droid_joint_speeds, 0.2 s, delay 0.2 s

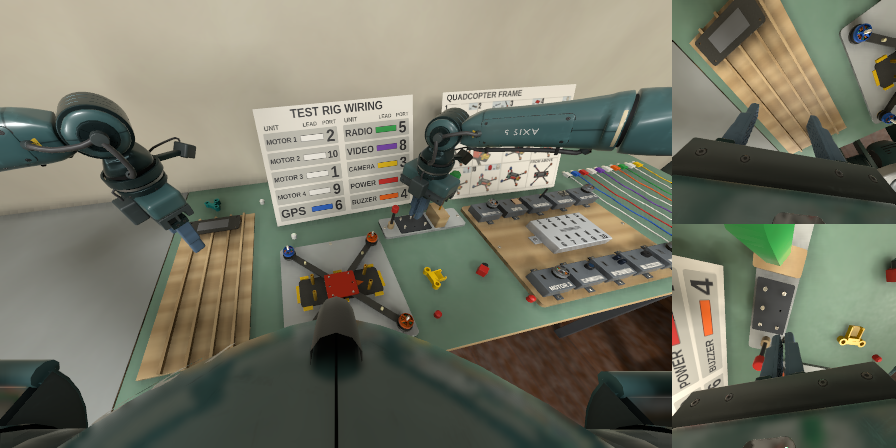R joints 106 37 -120 91 -77 70 -79, 503 -199 84, 0 0 -100, -78 -62 0, 5. L joints 117 68 -115 122 -82 85 16, 376 286 149, 1 0 -100, -58 -81 0, 68. Torso joints 372. Base. Head 0 48. Camera 108 0 478, 67 0 -74, 0 -100 0

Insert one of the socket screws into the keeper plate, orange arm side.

[0.01, -0.12, 0.12, 0.49, -0.14, -0.01, -1.19, 1.00, 0.01, 0.00, 0.00, 0.00, 0.01, 0.01, 0.00, 0.38, -0.003, 0.000, 0.000, 0.00, 0.00, 0.00]
